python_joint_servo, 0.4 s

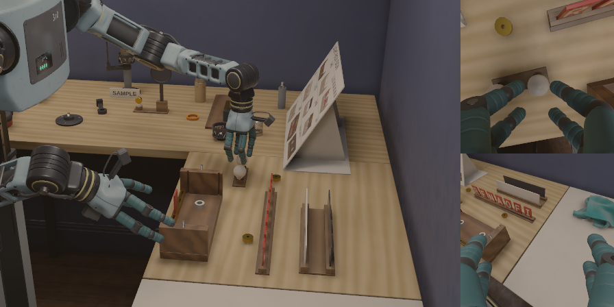R joints -19 28 30 124 72 -71 51, 451 -322 227, 67 47 -57, 57 -82 0, 112, tips 19 -66 131, 19 66 131, -19 66 131, -19 -66 131. L joints 45 34 -50 78 53 -92 111, 527 236 89, -1 0 -100, -17 -99 0, 28, tips 19 22 131, 19 -22 131, -19 -22 131, -19 22 131. Torso joints 788. Base. Camera 795 -1378 895, -16 88 -44, 98 19 1
right.servo_j([-0.324, 0.494, 0.518, 2.166, 1.252, -1.244, 0.894])
right.gripper.move(0.112)
right.move_thumb(0.019, -0.066, 0.131)
right.move_index(0.019, 0.066, 0.131)
right.move_middle(-0.019, 0.066, 0.131)
right.move_ring(-0.019, -0.066, 0.131)
left.servo_j([0.788, 0.594, -0.879, 1.363, 0.926, -1.599, 1.933])
left.gripper.move(0.028)
left.move_thumb(0.019, 0.022, 0.131)
left.move_index(0.019, -0.022, 0.131)
left.move_middle(-0.019, -0.022, 0.131)
left.move_ring(-0.019, 0.022, 0.131)
torso.move(0.788)
base.move(0.000, 0.000, 0.000)

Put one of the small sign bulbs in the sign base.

left.servo_j([0.777, 0.587, -0.885, 1.353, 0.913, -1.578, 1.933])
left.move_thumb(0.019, 0.022, 0.132)
